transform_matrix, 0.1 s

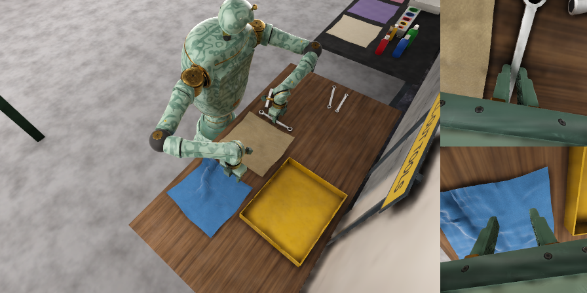R 448 -399 105, 0 1 -100, 100 0 0, 48. L 385 63 13, -1 0 -100, 3 100 0, 12. Base. Camera 760 -791 1106, -38 40 -83, 77 64 -5
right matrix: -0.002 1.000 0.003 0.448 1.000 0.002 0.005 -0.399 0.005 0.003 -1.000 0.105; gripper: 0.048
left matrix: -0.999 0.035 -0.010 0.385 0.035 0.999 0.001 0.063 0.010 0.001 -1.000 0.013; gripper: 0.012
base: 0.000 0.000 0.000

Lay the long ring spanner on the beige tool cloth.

left matrix: -0.997 0.079 -0.001 0.384 0.079 0.997 0.003 0.062 0.002 0.003 -1.000 0.026; gripper: 0.000
